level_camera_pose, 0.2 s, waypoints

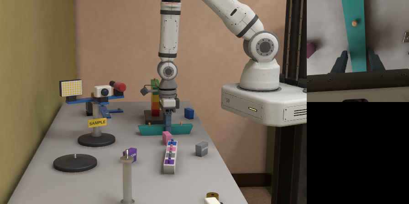R 52 509 1768, 0 100 0, -12 0 99, 46. Base. Camera 533, 0 22 97, 100 0 0
R513627692500600500488500599046 B500500500

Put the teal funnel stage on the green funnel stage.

R513628692500600500487500599000
